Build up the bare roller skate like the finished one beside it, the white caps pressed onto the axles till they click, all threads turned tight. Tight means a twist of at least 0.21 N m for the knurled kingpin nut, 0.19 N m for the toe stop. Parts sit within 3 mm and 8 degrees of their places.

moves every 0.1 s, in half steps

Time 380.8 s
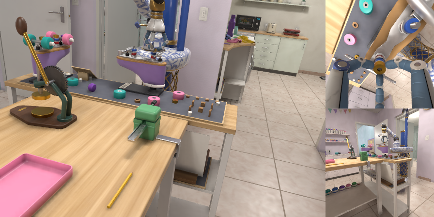C523 R496562564500600500519500598029t500478632i519511633m480511633e451480629

R500500500
Ri499499500m501499500
R500500500500504500500t500505501i496497500m505497500
R500500500500512500500
R500500500502542501500i495497500m505497500e510492503
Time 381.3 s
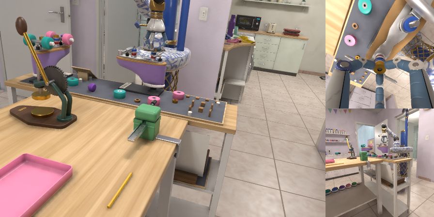C523 R496562564500600500528500596023t500480633i517510633m483510634e451480629

R500500500502580501500t500501499i497499498m503499498
R500500500500602500500t500504496i493496495m507496495
R500500500500608500500t500507495i489494492m510494492
R500498500500606500500t500507495m510494492
R500498500500606500500m510494493e534476509
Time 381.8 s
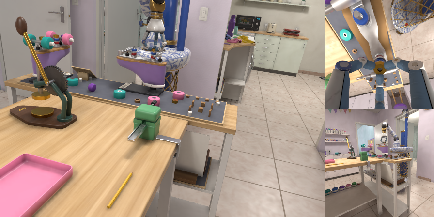C523 R496563564500600500595500531021t500481632i517509632m484509632e461473632

R500498500500608500500i489495493
R499498502502608501500
R499498502502606501500
R500498500500606500500
R500498500500608500500
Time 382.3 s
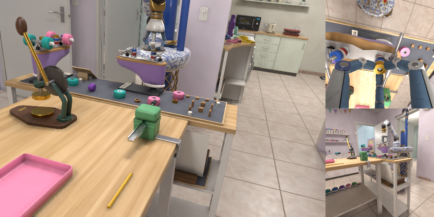C523 R495563564500600500575500434021t500481632i516509632m484509632e470467634

R500498500500608500500e524490506
R502496501500606500500
R502496501500606500500
R502498501500606500500
R502498501500606500500
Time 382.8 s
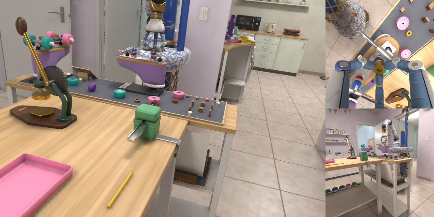C523 R495563564500600500482500402021t500481632i516509632m484509632e478465635

R502498501501608498500
R502498501500608500500
R502498501500606500500
R503498499500606500500e512498502
R503498499500608500500
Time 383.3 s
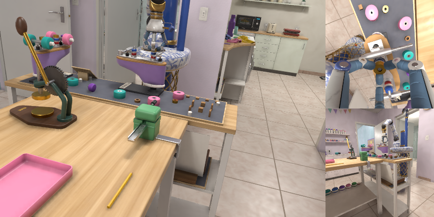C523 R495563564500600500406500465021t500481632i516509632m484509632e483464636

R503498499500608500500
R503498499500606500500
R503498499500606500500
R503498499501606498500
R503498499501606498500
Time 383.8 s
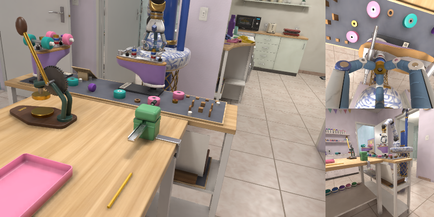C523 R496563564501600500422500563021t500481632i516509632m484509632e488463636

R501498498502608501500
R501496498502606501500
R501496498500574500500
R501498498499530502500
hold
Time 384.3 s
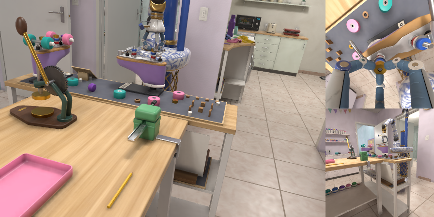C523 R496563564500600500476500597021t500481632i517509632m484509632e491463636

hold
Ri490494493m508494494
Rt500503499i495497498m504497498
Rt500499500i500500501m500500501
Ri501501500m499501500
R500498500t500498499i501501499m498501499
Rt500498500i501501499m498501499
Rt500498500i501500499
hold
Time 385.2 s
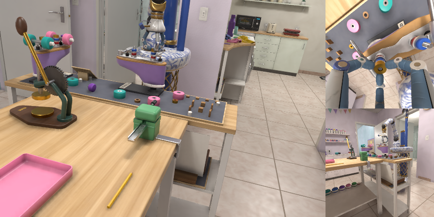C523 R496563564500600500476500597027t500478632i519511633m481511632e491463636

R500500500500498500500
R500500500500466500500
R500500500500420500500e482500500
R500500500500396500500
R497500501500390500500
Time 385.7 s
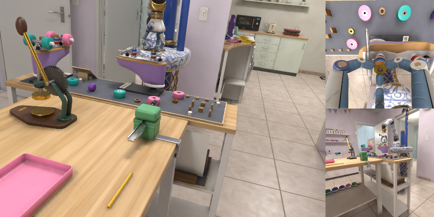C523 R496563564500600500424500565028t500478632i520511632m481511633e489463636

R500500500500390500500m499500500
R500498500500390500500
R500498500500390500500
R499500502500390500500
R499500502500390500500
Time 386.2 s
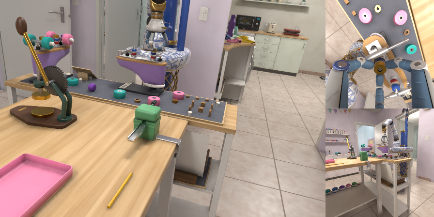C523 R496563564499600500406499465029t500478632i520511632m480511633e485463636

R498500499498390499500e474504498
R500500500501390498500
R500500500500390500500
R500500500500390500500
R500500500500390500500t500499501
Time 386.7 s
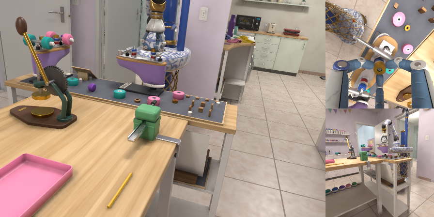C523 R496563564500600500485500401029t500478632i520511632m480511633e479464635

R500500500498390499500
R500500500500388500500e470510498
R500500500500388500500
R500500500500390500500
R499500502500390500500
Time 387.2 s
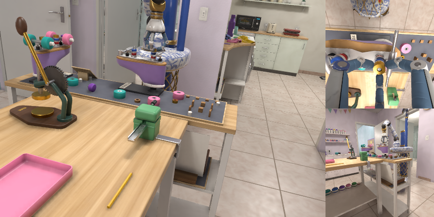C523 R496563564500600500580500439029t500477633i520511632m480511633e471467634

R499500502500390500500e463516494
R500500500500392500500
R500500500498390499500
R500500500498390499500
R500500500500390500500
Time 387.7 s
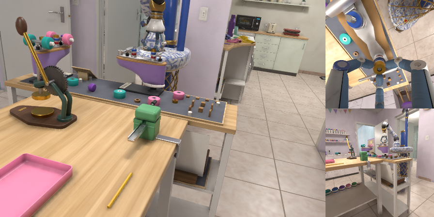C523 R496563564500600500592500540029t500477633i520511632m480511633e461472632

R500500500500390500500e459530488
R500500500500392500500
R497500501500424500500
R500500500500468500500
hold
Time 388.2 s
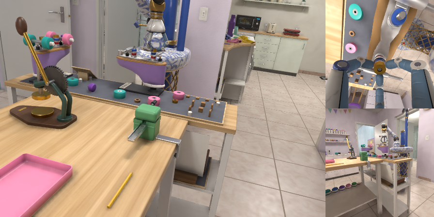C523 R496563564500600500547500588029t500477633i520511632m480511633e454478630

hold
R500500500500508500500t500501500i499500500m501500500
R500500500500518500500t500505500i496498500m505498500
R500498500500552500500
R500498500500586500500t500505500i496498500m504498500
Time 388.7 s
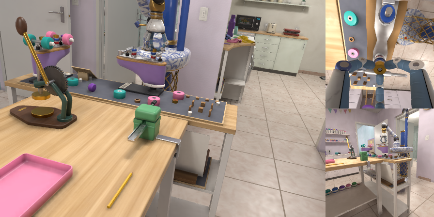C523 R496563564500600500570500571024t500480633i518510633m483510633e456476630

R502500501500600500500t500500499i499500499m501499499
R502500501500602500500t500506495i490495493m509493493e531478509
R500500500500602500500t500513490i481491486m518489485
R500498500500602500500t500518487i476488480m522486480
R500498500502602501500i477489482
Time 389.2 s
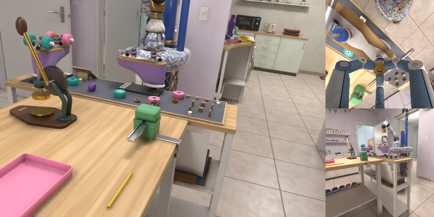C523 R496563564500600500598500481021t500481632i516509632m484510632e465470633

R500498500502602501500t500517488
R500496500500602500500
R500496500500598500500
R498498499500584500500e516492504
R500498500500568500500
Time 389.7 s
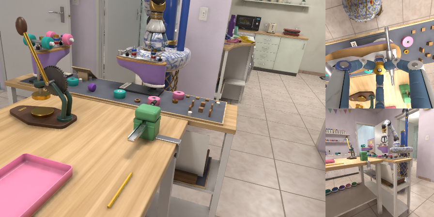C523 R496563564500600500547500412021t500481632i516509632m484509632e473466634

R500496500500562500500
R500496500500560500500
R499496502500560500500
R499496502500560500500
R500496500500560500500
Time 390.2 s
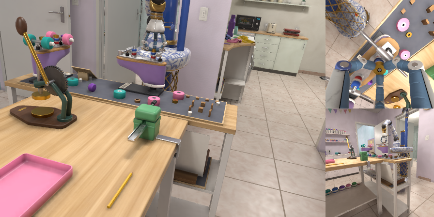C523 R496563564500600500490500401021t500481632i516509632m484510632e477465635

R499496502500560500500
R499496502500560500500
R499496502500562500500
R499496502500562500500
R502496501500558500500
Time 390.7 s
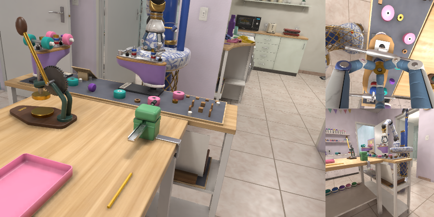C523 R495563564500600500437500423021t500481632i517508632m485510632e481464636

R502496501502544501500
R500500500500496500500
Ri475491480m520484480
hold
R499500502
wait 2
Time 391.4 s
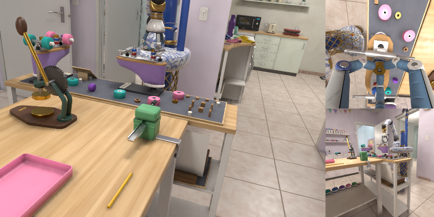C523 R496563564500600500434500425021t500481632i517508632m484511632e482464635

R499500502500508500500
R499500502500516500500
R499500502500516500500
R500500500500512500500
R500500500500508500500i475492480m520483480
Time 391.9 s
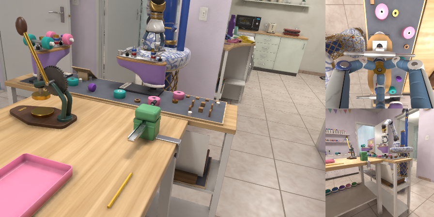C523 R495563564500600500427500432021t500481632i518507632m485511632e483464635

R500500500500508500500
R500500500500510500500
R500500500500510500500
R500500500500508500500i474493480m520482480
R500500500500508500500
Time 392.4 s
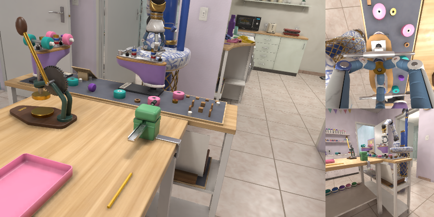C523 R495563564500600500422499437021t500481632i517507632m485511632e483464635

R499500502500508500500
hold
R500500500501504498500
R500500500501506498500i474494480m519481480
hold
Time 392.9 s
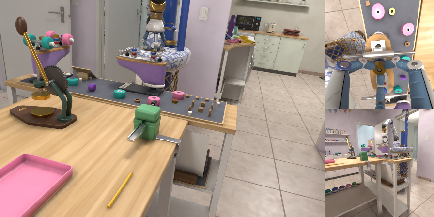C523 R495563564500600500420500440021t500481632i517507632m485511632e483464635

R500500500500504500500
R499500502498504499500
R499500502498504499500t500516488i473495480m519480480
R500500500500504500500
R500500500500504500500
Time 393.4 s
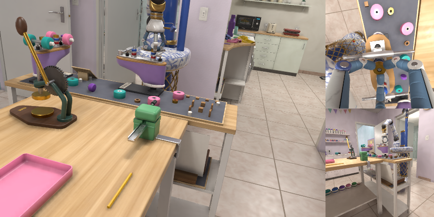C523 R495563564500600499419500442021t500481632i517507632m485511632e483464636

R499500502500506500500
R499500502
R499500502500506500500
R499500502500508500500
R499500502501508498500i473496480
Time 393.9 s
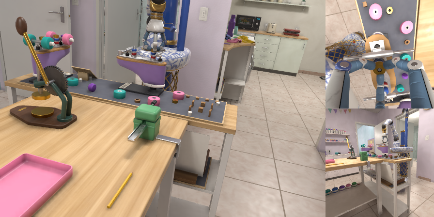C523 R495563564499600500416499445021t500481632i517507632m484511632e484464636

hold
R499500502500506500500
Rm519479479
R499500502498504499500
R499500502498506499500
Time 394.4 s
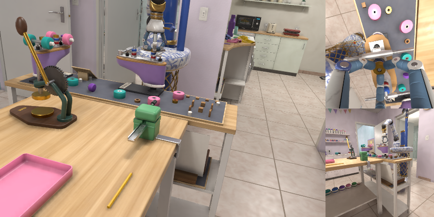C523 R495563564500600499415500448021t500481632i517508632m484511632e484464636

hold
R499500502500504500500
R499500502500506500500
hold
R499500502501506498500
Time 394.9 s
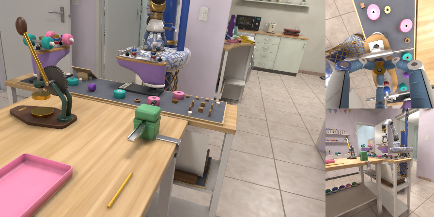C523 R495563564500600499414499450021t500481632i517508632m484511632e484463636

Rt500516489i473497480
R499500502500506500500m518478480
R499500502500510500500
R499500502500516500500
R501500503498522499500
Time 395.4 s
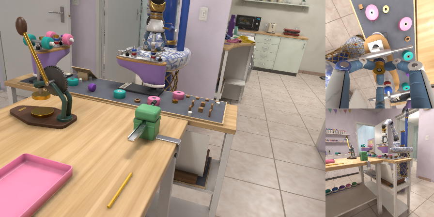C523 R495563564500600500410500456021t500481632i514511632m484510632e484464635

R501500503498520499500
R501500503500514500500i476493481m518478479
R502500501500510500500
R502500501500510500500
R502500501500510500500
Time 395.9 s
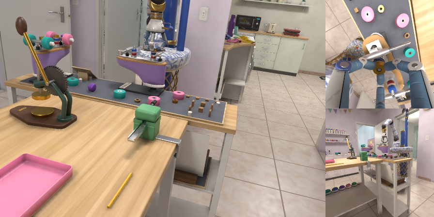C523 R495563564500600499406499467021t500481632i515511632m485511632e485463636

R502500501500510500500
R502500501501510498500
R502500501501512498500
R502500501500512500500
R502500501500510500500
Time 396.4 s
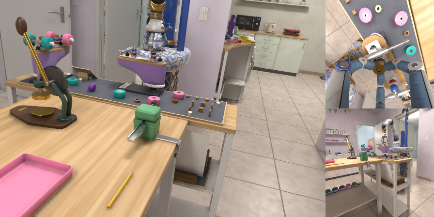C523 R495563564500600499404500474021t500481632i515510632m485511632e485463636

R502500501500510500500
R502500501500512500500
R502500501500512500500
R502500501501512498500t500517488i477493481m517476478
R502500501501512498500
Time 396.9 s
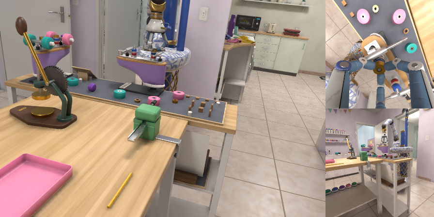C523 R495563564500600500402500481021t500481632i515510632m485512632e485463636

R502500501500510500500
R500500500500498500500
hold
hold
R502500501500502500500
hold
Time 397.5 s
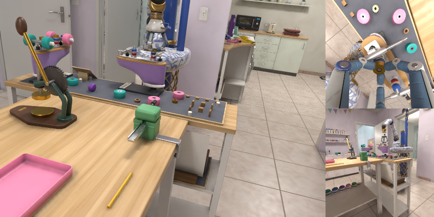C523 R495563564500600500402500480021t500481632i515510632m485511632e485463636

Rt500510494i487495491m513487489
Rt500501499i498499499m501498499
Rt500499500i501500500m499500500
R500500500t500498500i501501500m498501500
Rt500498500i502501500m497501500
Rt500497500i502501500
Ri502501500m498501500
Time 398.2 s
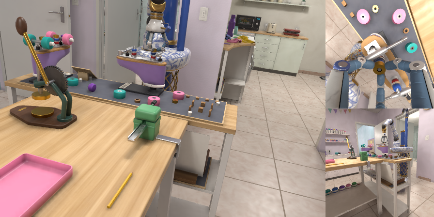C523 R495563564500600500402500481027t500478633i517512632m483513633e485463636

Rt500499500m498500500
Ri502500500
Rm499499500
R500492500m499499500
R500478500
R500474500
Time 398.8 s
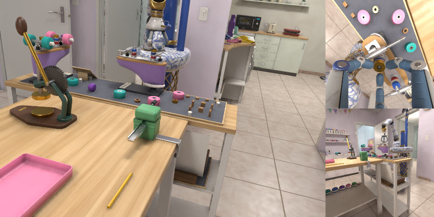C523 R495560564500600500402500481029t500477633i519512632m481512633e486463637

R500484500
hold
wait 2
Rt500494505i505502505m495503505
Rt500479513i520511514m480511514
Rt500457516i534519516m466519516
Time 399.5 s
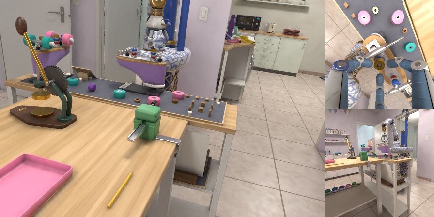C523 R495559564500600500402500481042t500471638i525514638m475515638e486462637

Rt500454510i542524510m458523510
Rt500461501i535520501m465520501
hold
hold
hold
